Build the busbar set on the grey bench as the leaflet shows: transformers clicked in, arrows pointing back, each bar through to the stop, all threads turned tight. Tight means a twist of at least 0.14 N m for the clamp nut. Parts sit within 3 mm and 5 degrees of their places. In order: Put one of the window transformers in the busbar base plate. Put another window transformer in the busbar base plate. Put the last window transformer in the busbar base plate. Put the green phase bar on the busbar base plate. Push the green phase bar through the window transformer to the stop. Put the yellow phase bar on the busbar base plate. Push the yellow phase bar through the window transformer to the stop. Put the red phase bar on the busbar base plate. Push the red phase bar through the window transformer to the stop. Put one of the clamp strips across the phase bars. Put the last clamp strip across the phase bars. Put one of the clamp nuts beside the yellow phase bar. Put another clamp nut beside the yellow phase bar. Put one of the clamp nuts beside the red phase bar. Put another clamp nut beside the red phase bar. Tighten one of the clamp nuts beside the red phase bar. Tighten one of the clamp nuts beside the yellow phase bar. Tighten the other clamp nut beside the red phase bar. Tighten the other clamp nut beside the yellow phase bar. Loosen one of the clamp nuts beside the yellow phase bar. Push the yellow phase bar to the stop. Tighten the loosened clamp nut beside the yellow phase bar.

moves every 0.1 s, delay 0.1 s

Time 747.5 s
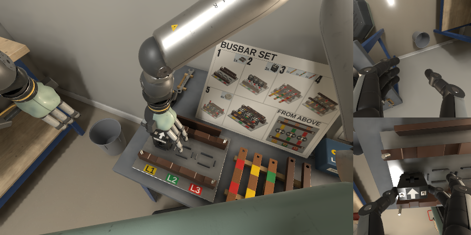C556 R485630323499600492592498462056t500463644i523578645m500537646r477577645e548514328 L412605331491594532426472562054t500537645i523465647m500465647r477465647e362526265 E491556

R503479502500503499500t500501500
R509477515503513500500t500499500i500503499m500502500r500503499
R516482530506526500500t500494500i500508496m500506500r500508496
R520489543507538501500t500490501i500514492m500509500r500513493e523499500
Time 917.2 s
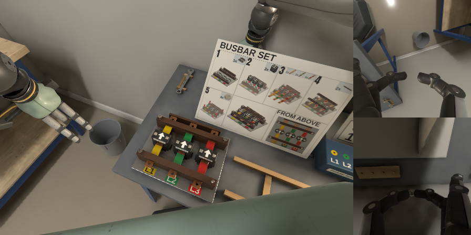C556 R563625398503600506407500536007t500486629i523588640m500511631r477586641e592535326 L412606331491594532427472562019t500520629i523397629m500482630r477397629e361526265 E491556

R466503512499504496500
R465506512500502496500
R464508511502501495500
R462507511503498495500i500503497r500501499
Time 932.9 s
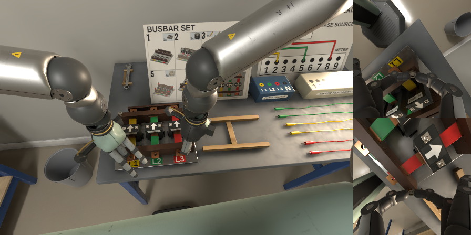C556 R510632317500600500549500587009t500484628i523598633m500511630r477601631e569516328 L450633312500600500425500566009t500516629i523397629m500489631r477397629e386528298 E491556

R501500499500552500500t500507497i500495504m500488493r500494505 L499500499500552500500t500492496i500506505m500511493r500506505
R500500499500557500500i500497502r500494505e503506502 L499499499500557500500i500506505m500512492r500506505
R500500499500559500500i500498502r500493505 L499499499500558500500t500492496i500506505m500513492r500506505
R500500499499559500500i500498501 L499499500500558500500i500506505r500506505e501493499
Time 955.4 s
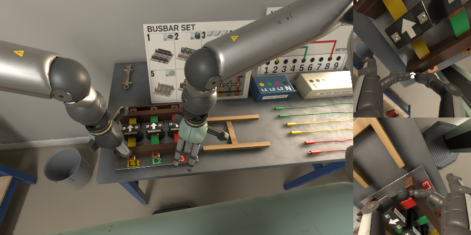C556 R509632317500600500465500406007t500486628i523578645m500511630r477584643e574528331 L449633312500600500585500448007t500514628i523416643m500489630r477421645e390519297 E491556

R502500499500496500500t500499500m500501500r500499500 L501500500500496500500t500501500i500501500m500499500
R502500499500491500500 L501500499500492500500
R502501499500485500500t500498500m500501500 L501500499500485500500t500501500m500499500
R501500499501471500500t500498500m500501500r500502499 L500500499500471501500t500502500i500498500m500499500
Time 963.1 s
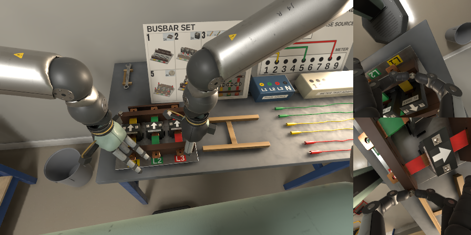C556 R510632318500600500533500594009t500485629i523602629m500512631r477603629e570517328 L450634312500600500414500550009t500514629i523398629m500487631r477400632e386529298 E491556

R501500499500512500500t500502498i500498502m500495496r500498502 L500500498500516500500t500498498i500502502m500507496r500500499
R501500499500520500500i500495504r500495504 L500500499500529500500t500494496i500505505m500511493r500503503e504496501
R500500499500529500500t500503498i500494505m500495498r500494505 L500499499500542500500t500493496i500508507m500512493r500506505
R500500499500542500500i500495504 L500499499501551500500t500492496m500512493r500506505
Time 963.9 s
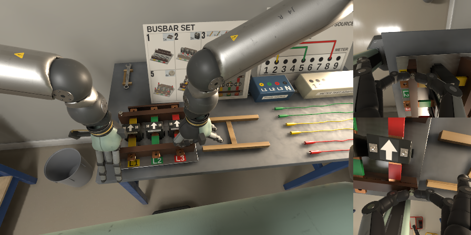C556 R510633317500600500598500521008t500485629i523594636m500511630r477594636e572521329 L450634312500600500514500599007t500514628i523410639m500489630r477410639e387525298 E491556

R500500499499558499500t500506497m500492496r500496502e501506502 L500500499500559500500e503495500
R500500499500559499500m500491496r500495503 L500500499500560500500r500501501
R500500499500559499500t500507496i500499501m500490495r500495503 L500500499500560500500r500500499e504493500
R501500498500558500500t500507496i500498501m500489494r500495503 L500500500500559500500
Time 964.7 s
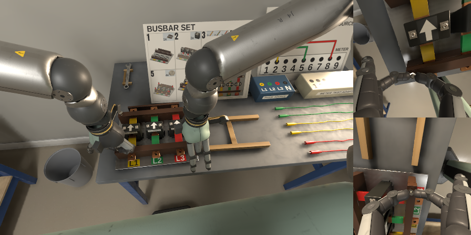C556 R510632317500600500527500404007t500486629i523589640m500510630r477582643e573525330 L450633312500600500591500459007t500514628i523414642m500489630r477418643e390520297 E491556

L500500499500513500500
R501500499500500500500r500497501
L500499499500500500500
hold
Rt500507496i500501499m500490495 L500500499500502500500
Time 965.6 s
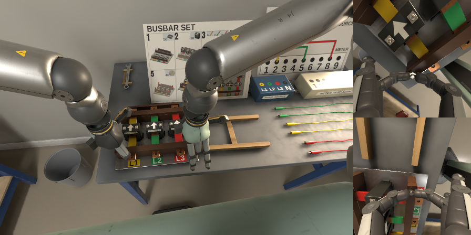C556 R510632317500600500529500404007t500485629i523587641m500511630r477578645e573525330 L450633312500600500574500432007t500514628i523414642m500489630r477421645e391519298 E491556

R501500499500471500500t500498500i500499501m500502500 L501500499500519500500
R500500499500459500500t500496500i500498502m500504500
R500500499500457501500t500496500i500499501 L501500499500501500500
R500499499500460501500i500501500m500502500e498495498
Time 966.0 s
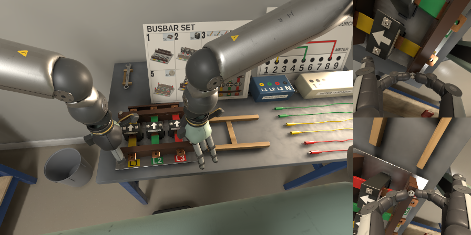C556 R510633317501600500565500424012t500483629i523587641m500513630r477579645e573525330 L450633312500600500551500414007t500514628i523413642m500489630r477421645e392517298 E491556

R500499499501461500500t500499500i500506496m500501500r500508496
R500499499501465500500t500501500i500506495m500501500r500514492
R500499499500478500500i500511491r500514492
Ri500509493r500513491 L500500499
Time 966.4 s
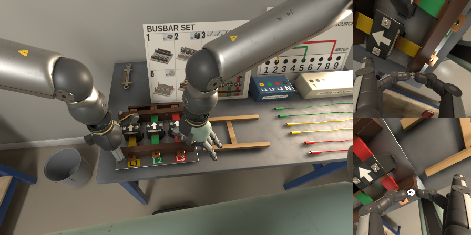C556 R510633317500600500596500471017t500481628i523590639m500515630r477586641e572523330 L450633312500600500551500414007t500514628i523413642m500489630r477421645e392517298 E491556

Ri500508494r500511492
Rr500508493
Ri500504497 Lt500494497i500498499m500509496
Ri500504496 L500500499500499500500t500498499i500499500m500503499
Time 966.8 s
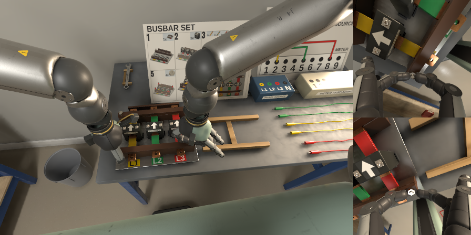C556 R510633317500600500598500478016t500482629i523597634m500516631r477600632e572523330 L450633312500600500551500414007t500514628i523413642m500489630r477421645e392517298 E491556

Ri500504496 L500500499500496500500t500501500m500499500
Rr500501499 L500500499500491500500
L500500499500485500500t500501500m500499500
L500500499500471500500t500502500m500499500
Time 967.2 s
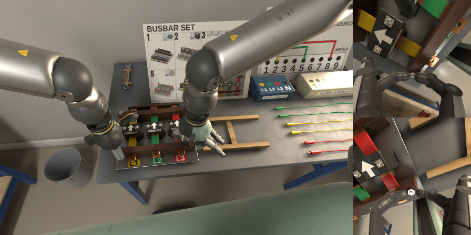C556 R510633317500600500597500478016t500482629i523598633m500516631r477602629e572523330 L450633312500600500559500419009t500515628i523414642m500488630r477421645e391518298 E491556

L500499499500458500500t500503500m500497500r500498499
L500499499501452500500t500503500i500498499e498504500
L500499499501449500500
L501499498500448500500t500501500i500493495r500490495
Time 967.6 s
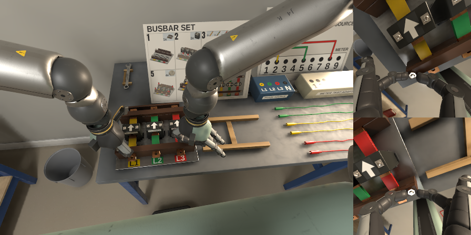C556 R510633317500600500597499478016t500482629i523598633m500516631r477602629e572523330 L450633312500600500592500460014t500517628i523414642m500485630r477420645e390520298 E491556

L501500498500448500500i500493495r500486492
L501500499500448501500t500500501i500493495r500488492e499504502
L500499499500448501500i500492493
L500499499500448500500i500492494r500496497
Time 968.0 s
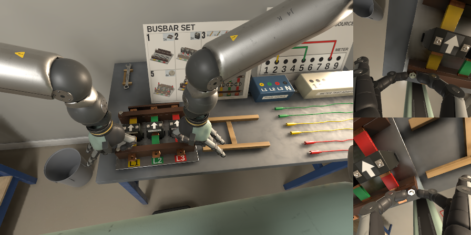C556 R510633317501600500597499478016t500482629i523598633m500516631r477602629e572523330 L450634312500600500594500535016t500518628i523407637m500485630r477408638e389522298 E491556

L501500499501448500500t500499500i500493494r500488490
L500499499501449501500i500495496r500489491e498503501
L501499499500448500500r500493494
L501499499500448500500r500496496
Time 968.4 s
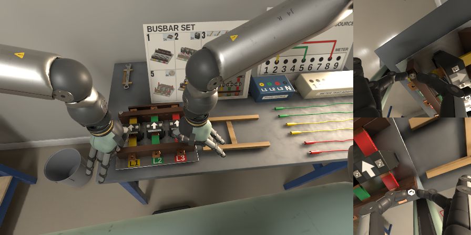C556 R510633317501600500597499478016t500482629i523598633m500516631r477602629e572523330 L450633312500600500533500594015t500518629i523398630m500485630r477400632e387525298 E491556

L501500499500448500500e499505501
L501500499500448500500
L501499499500452500500r500497498
L500499499500470500500
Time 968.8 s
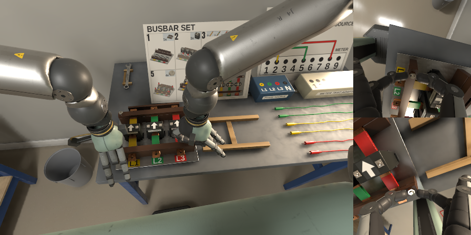C556 R510633317500600500597500478016t500482629i523598633m500516631r477602629e572523330 L450634312500600500458500591015t500517629i523397629m500485630r477400632e386528298 E491556

L500499499500490501500
hold
L501499499500500500500
Rt500502500i500505496m500498500 Lt500498500m500501500
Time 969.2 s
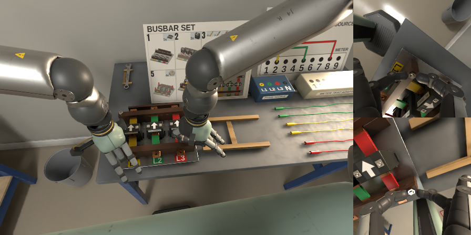C556 R510633317501600500597500478016t500482629i523598633m500516631r477602629e572523330 L450634312500600500442500582015t500517629i523397629m500485630r477398629e387528298 E491556

R501500499t500505500m500495500 Lt500495500m500505500
R501500500500501501500 L500500499500501500500
R501499500500502501500t500504500m500495500 L500500499500502500500t500496500m500505500
R501499499500502500500t500498500m500498500 Lt500498498m500505497r500501501
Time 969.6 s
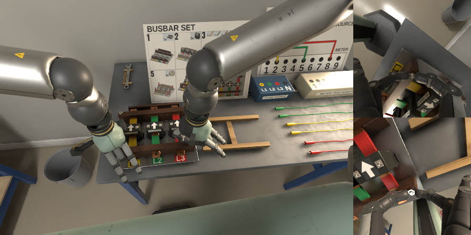C556 R510633317500600500597500477010t500485629i523601631m500512631r477602629e573523330 L450634312500600500443500582009t500514629i523397629m500488631r477397629e386528298 E491556

Rt500502498i500500499m500495497r500498502 L501499499500502500500t500490493i500503502m500517488r500505504
R501500499500501500500t500504498i500499501m500494497 Lt500487490i500506505m500522484r500506505
R501500499500502500500m500495497r500497503 L501500499501502500500t500488492i500506505m500520487r500506505
R501500499500503500500m500496498r500496503 L501500499501502500500t500487492i500506505m500522486r500506505
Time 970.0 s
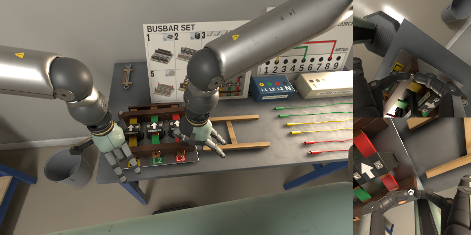C556 R511633317500600500597500474008t500485628i523599632m500510630r477601630e573523329 L450634312500600500445500584007t500513628i523401633m500489630r477402633e386528298 E491556

Ri500500499 L501499499500502500500t500486491i500506505m500522485r500506505
R501500499500503500500i500499500r500498502 L500500499500503500500i500506504m500523484r500506504
R501500499500505500500i500499501r500499501 L500500499500505500500t500485490i500503502m500523483r500503502
R501500499500508500500i500498502 L500500499500508500500
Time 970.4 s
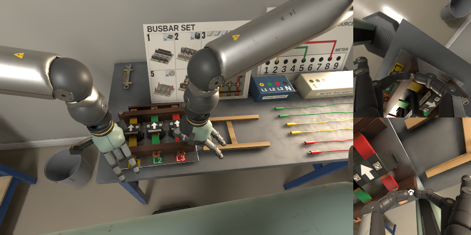C556 R511633317500600500596500471008t500485629i523599632m500510630r477598633e573523330 L450633312500600500448500586007t500513629i523408638m500489630r477408638e386528298 E491556

R501500499500513500500 L500500499500514500500t500484489i500503502m500525482r500503502e502497500
R501500499500518500500i500499501 L501500499500518500500
R501500499500520500500e499500500 L501500499500519500500i500504502m500526480
R501500499500520500500 L500500499500520500500t500483488r500502501
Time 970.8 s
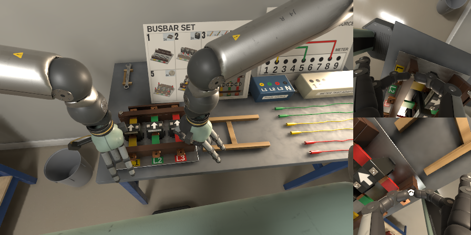C556 R510632317500600500589500454008t500485629i523598634m500510630r477597634e574524330 L450633312500600500465500594007t500513629i523411640m500489630r477411640e387527298 E491556

R501500499500519500500i500501499m500495498 L500500499500520500500i500503501m500527479r500502501
R501500499500519500500 L500500499500519500500t500482487i500504502m500527478r500502501
R501500499500520499500t500505498m500494497r500499501 L501500499500519500500i500505503m500528478r500503501
R501500499500520499500t500506497i500501499m500493496r500498501 L501500499500520500500
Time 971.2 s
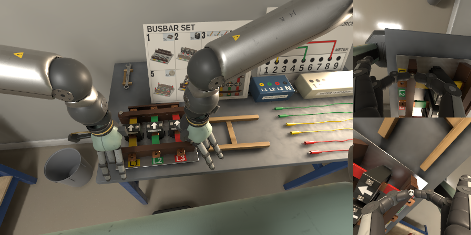C556 R510632317500600500572500430008t500485629i523597634m500510630r477597634e574524330 L450633312500600500494500600007t500513629i523415642m500489630r477414641e386526298 E491556

R501501499500519500500 L500500499500520500500t500481486i500503502m500529476r500504502e502496500
R501501499500519500500t500507496i500501499m500491495r500498501 L500500499500519500500i500502501r500504502
R501500499500520500500 L500500499500519501500t500480485m500530475r500504502
R501500499500520500500m500489494r500499501 L500500499500520500500
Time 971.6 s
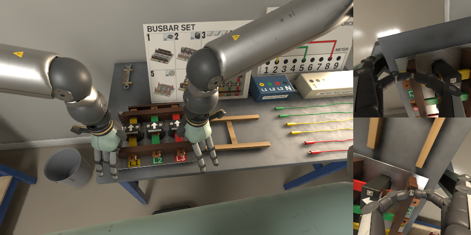C556 R510632317500600500548500412008t500485629i523596635m500511631r477594635e574525330 L450633312500600500523500597007t500513629i523419644m500489630r477418643e387525298 E491556

R501501498500519500500e502501501 L500500499500520500500i500502500m500530474r500502501
R500501498500519500500t500509495i500502498m500487492r500498502 L500500499500519500500
R500501498500514500500 L500500499500514500500
R501501498500509500500i500502499m500485491r500498502 L500500499500509500500
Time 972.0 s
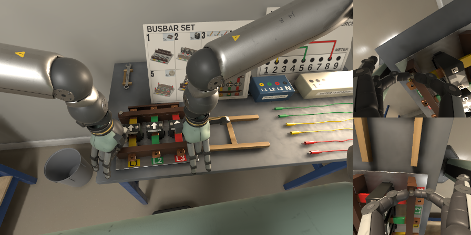C556 R510632317500600500521500402009t500485629i523594636m500511631r477593636e574526330 L450634312500600500550500587007t500513629i523422645m500489630r477421645e388524298 E491556

R501501499499507500500 L500500498500507500500
R501501499499507500500t500511494m500484490 L500500498500507500500
R501501498500507500500i500501499r500501499 L500500498500507500500
R500501498500506500500t500512493i500499501m500483489 L500500498500507500500
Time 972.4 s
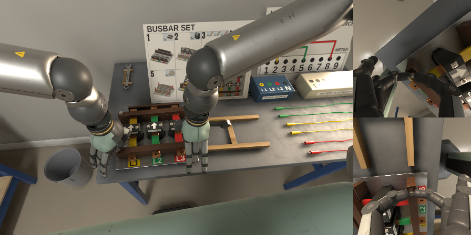C556 R510632317500600500509500400009t500485629i523595635m500511631r477592638e574527330 L450633312500600500560500580007t500513629i523422644m500489630r477421645e388524298 E491556

R500501499500506500500 L500500498500507500500
R500499499500498500500i500498502m500481488r500498501 L500499499500497500500
Rt500513492i500499501m500481487r500497502
Rm500480486r500496502
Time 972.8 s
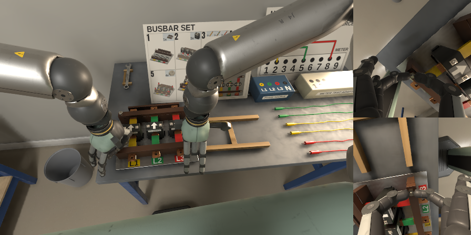C556 R510632317500600500503500400008t500485629i523594636m500511631r477592637e574527330 L450633312500600500563500578007t500513629i523422644m500489631r477421645e387524298 E491556

hold
Rt500514491m500479485r500497502
R500500499
R500500499501501501500t500515490i500499501m500477484r500498502
R499501499
R499501499500501500500t500516489m500476482
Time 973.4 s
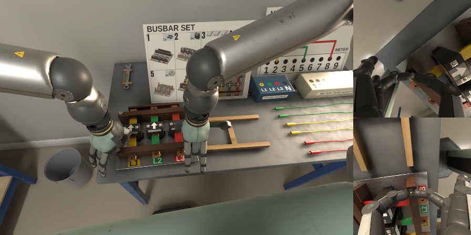C556 R510632317500600500505500400008t500485629i523594637m500511631r477587641e575527330 L450633312500600500562500579007t500513629i523422644m500489631r477421645e387524298 E491556

R499501499500502500500i500499501r500500499
R499501499500502500500m500475481r500501499
Rt500517488r500499500
R499501499500502500500i500499501m500474480r500497502
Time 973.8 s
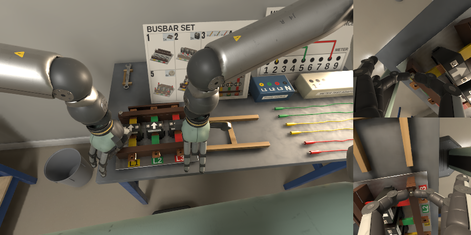C556 R510632317500600501502501400008t500485629i523592638m500511631r477586641e575527330 L450633312500600500562500579007t500513629i523422644m500489631r477421645e387524298 E491556

R499501499500504500500
R499501499500505500500t500518487m500473478r500496502
R499501499500509500500
R499501499500514500500t500519486i500499500m500472477
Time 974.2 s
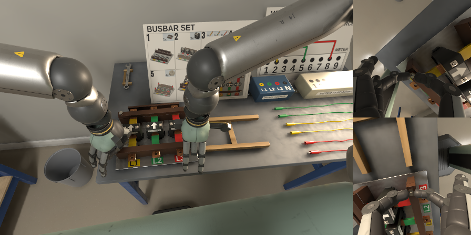C556 R510632317500600501498501400008t500485629i523591639m500511631r477583643e575527331 L450633312500600500562500579007t500513629i523422644m500489631r477421645e387524298 E491556

R500501499500517500500
R500501499500517500500t500520486i500498501m500471476r500499501
R500501499499518500500t500520485i500494503r500498501
R500501499499518500500i500493504m500470475e499501500
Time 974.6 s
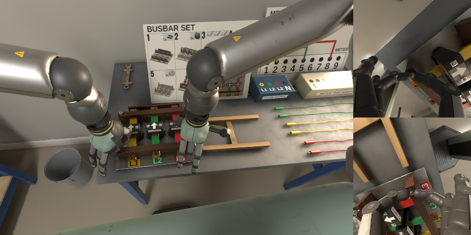C556 R510632317500600501472501404007t500486629i523589639m500511631r477581644e575529331 L450633312500600500562500579007t500513629i523422644m500489631r477421645e387524298 E491556

R500501499500518500500
R500501499500518499500i500494503m500470474r500498500
R500501499500516499500
R500501499500511500500
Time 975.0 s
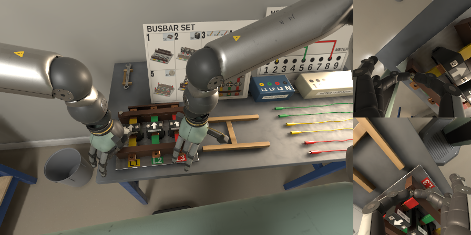C556 R510632317500600501451501413007t500486629i523582643m500511631r477579645e575528331 L450633312500600500562500579007t500513629i523422644m500489631r477421645e387524298 E491556

R501501499500507500500i500497501
R501501499500506500500
R501501499500507500500
R500499499500499500500
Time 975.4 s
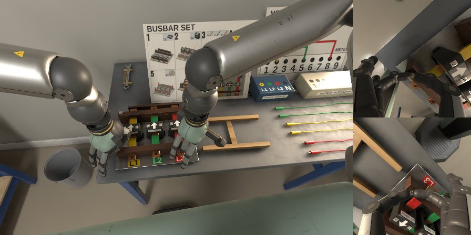C556 R510632317500600501441501420007t500486629i523578645m500511630r477577645e575529331 L450633312500600500562500579007t500513629i523422644m500489631r477421645e387524298 E491556

hold
hold
hold
hold
R501500499500498500500t500515490m500477483
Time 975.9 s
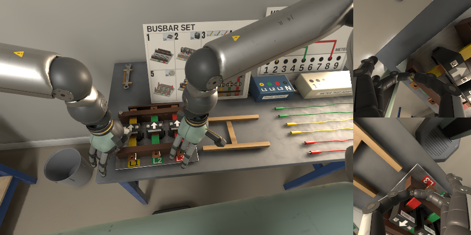C556 R510632317500600501441501419007t500486629i523577645m500511631r477578645e574529331 L450633312500600500562500579007t500513629i523422644m500489631r477421645e387524298 E491556

R501501499499496500500t500505497m500492496
R501501499499494500500t500499500m500500501
R501501499500491500500m500501500
R501501499501479500500t500499500
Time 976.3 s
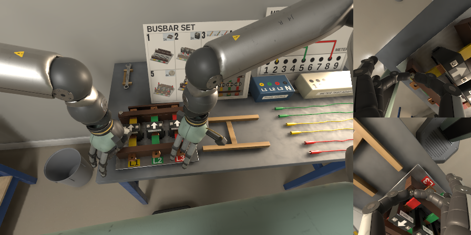C556 R510632317500600500446500416007t500486629i523577645m500511631r477578645e575529331 L450633312500600500562500579007t500513629i523422644m500489631r477421645e388524298 E491556

R501501499500466500500t500498500m500502500
R501500499500455500500t500496500i500503499m500504500r500503499e499495499
R500500499500447501500t500495500m500505500
R500500499501443501500i500504498r500504498e498493498
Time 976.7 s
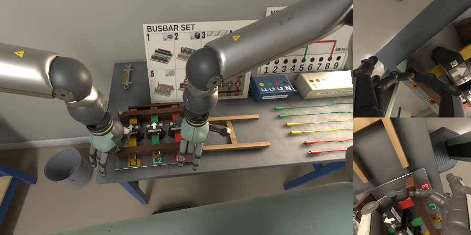C556 R510632317500600500489500401012t500484629i523578645m500513631r477578644e575528331 L450633312500600500562500579007t500513629i523422644m500489631r477421645e387524298 E491556

R501499499501442500500t500499500i500512493m500501500r500512494
R501498499501443500500t500501500i500514492r500514492
R500499499500443500500i500513491r500513491
R500500500500443500500i500511492r500512491e497493499
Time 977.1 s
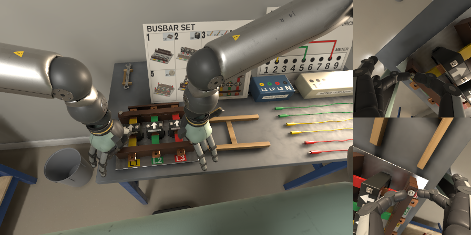C556 R510632317500600500567500426018t500481628i523589639m500517631r477589639e574525330 L450633312500600500562500579007t500513629i523422644m500489631r477421645e387524298 E491556

R500500500501447501500i500509493
R500499499501466501500
R500499498500488500500i500503497r500503498
hold
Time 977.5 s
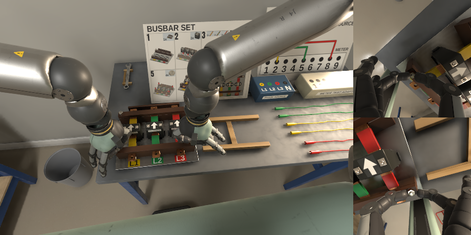C556 R510633318500600500599500488017t500482628i523601631m500516631r477601631e573523329 L450633312500600500562500579007t500513629i523422644m500489631r477421645e387524298 E491556

Ri500501499
hold
Rr500501499
Rt500503500m500496500r500501499
R501500499500501500500t500505500m500495500
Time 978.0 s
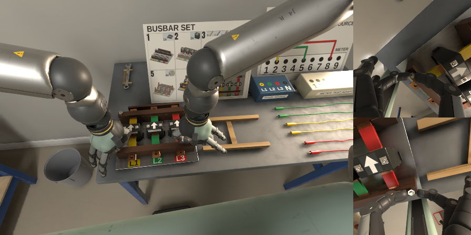C556 R510632317500600500599500490017t500482629i523602629m500516631r477602630e573523329 L450633312500600500562500579007t500513629i523422644m500489631r477421645e387524298 E491556

Rm500495500
R500499499500502500500t500501500m500495500
Rt500498500m500495500
R501500499500502500500t500502498i500499501m500495497r500501499
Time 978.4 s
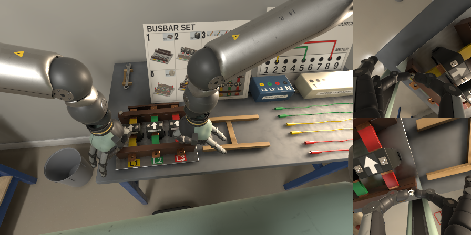C556 R510632317500600500599500488009t500485629i523602629m500511631r477601631e573523329 L450633312500600500562500579007t500513629i523422644m500489631r477421645e387524298 E491556

R500500499t500503498i500497503r500499500
R500500499500502500500t500505498m500495497
R500499499500502500500t500504499i500496503
R500499499500502500500i500497503r500502498
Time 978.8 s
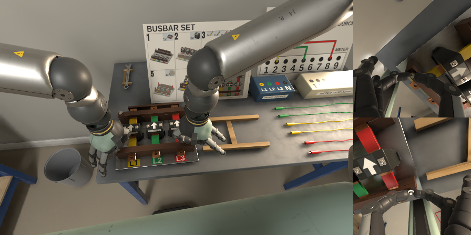C556 R510632318500600500599500485008t500485628i523601631m500510630r477598633e573523330 L450633312500600500562500579007t500513629i523422644m500489631r477421645e387524298 E491556

R500500499500502500500
R500500499500502500500
R500500499500503500500t500504498i500500499m500493496r500503498
R500500499500503500500
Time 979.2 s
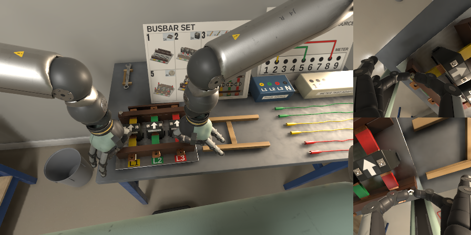C556 R510632318500600500598500482008t500485629i523598633m500510631r477596635e573523330 L450633312500600500562500579007t500513629i523422644m500489631r477421645e387524298 E491556

R500500499500502500500t500506497i500499500m500491495r500502498
R500500499500502500500i500497502
R500500499501503500500t500507497i500498502m500490494r500499501
R500500499501503500500i500498502m500489494r500496503
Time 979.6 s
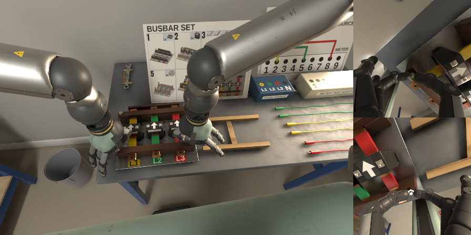C556 R510632318500600499598500479008t500485629i523597634m500510631r477597633e573524330 L450633312500600500562500579007t500513629i523422644m500489631r477421645e387524298 E491556

R500500499500502500500t500508496i500497502m500488493r500497503
R500500499500502500500
R500500499500503500500t500509495i500497502m500486492r500499501
R500500499500503500500
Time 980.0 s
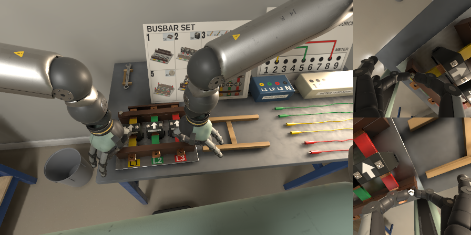C556 R510632317500600500597500476008t500485629i523593636m500511631r477595636e573524330 L450633312500600500562500579007t500513629i523422644m500489631r477421645e387524298 E491556

R500500499500502500500m500485491r500501499
R500500499500502500500t500510494i500498501m500484490
R500500499500502500500
Rt500511494i500498501m500483489r500502499
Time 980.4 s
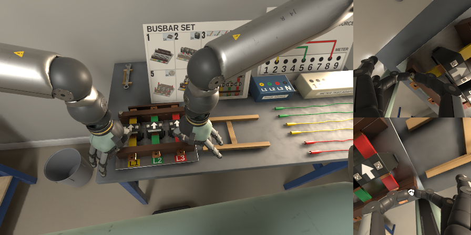C556 R510632317500600500596500473008t500485629i523591637m500511631r477594637e574524330 L450633312500600500562500579007t500513629i523422644m500489631r477421645e387524298 E491556

R500500499500502500500t500512493i500499501m500482488
hold
Ri500498501m500480487
R501501499500502500500t500513492i500498501m500480486r500499501
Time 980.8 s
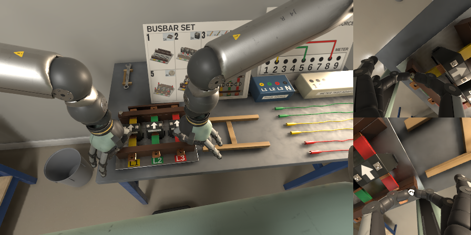C556 R510632317500600500596500471008t500485629i523590639m500511631r477595636e574524330 L450633312500600500562500579007t500513629i523422644m500489631r477421645e387524298 E491556

hold
R500500499500502500500t500514491i500499501m500478485
R500500499500503499500
Rt500515491i500498501m500477484
